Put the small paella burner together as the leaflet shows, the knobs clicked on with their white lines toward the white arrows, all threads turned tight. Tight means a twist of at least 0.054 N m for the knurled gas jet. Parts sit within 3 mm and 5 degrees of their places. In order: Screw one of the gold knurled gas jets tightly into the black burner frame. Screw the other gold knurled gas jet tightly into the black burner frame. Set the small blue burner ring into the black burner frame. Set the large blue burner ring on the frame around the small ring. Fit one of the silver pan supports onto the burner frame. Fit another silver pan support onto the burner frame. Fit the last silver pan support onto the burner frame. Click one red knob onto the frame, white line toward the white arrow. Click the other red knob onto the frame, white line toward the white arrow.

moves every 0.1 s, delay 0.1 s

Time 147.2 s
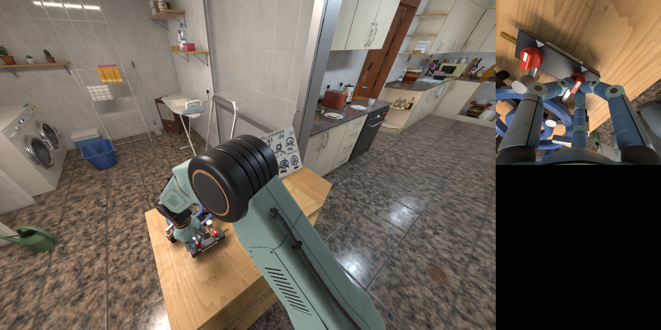C536 R447661341507600506419509442008t500484646i507507644m493507644e496540300

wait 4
R500498500
hold
hold
Ri494493495
R501496500t500505497i499496498m501496498
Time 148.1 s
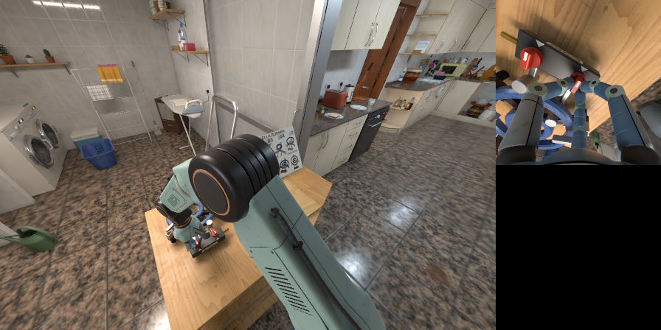C536 R447660341507600506419509442008t500484647i507507644m493507644e496540300

R501487500t500496499i509502501m491502501
R500475500t500489500i516506502m484506502
R501462500t500488501i517507503m483507503
R504455501t500492501i511505502m489505502
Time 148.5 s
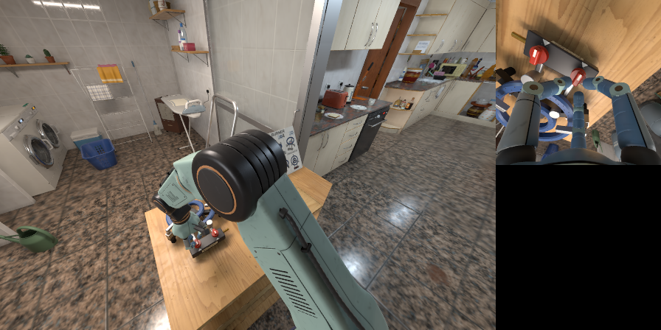C536 R448650341506600506419509442031t500475646i520512646m480512646e500535297

R515455504499500500500m496502501
R528460507i501501500m499501500
R541472510498500501500
R549484513498500502500
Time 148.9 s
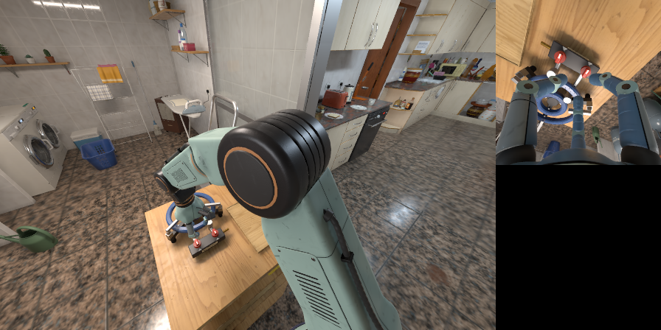C536 R459634344505600505419507442039t500472647i524514647m476514647e512526292

R552491514498500502500
R552494514497500502500
R551495513497500502500
R547495513498500502500
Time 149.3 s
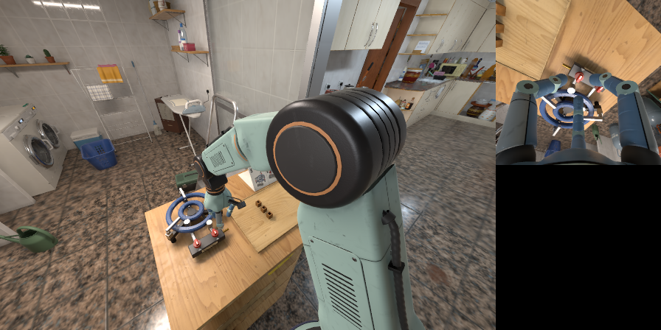C536 R479631349502600501419502442040t500472647i524514647m476514647e522522291

R536496510
R526497507
R512498503
R503500501500500500500
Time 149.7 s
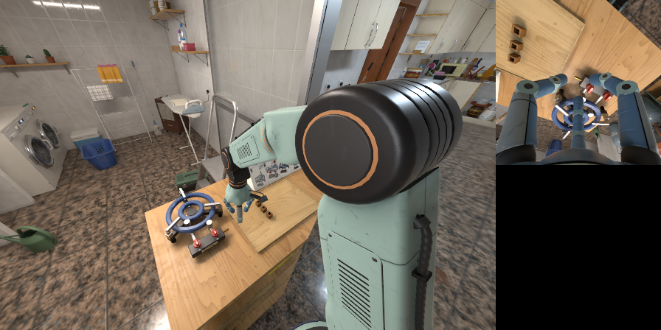C536 R493629353500600500419500442040t500472647i524514647m476514647e530519289

R500501500
hold
hold
hold
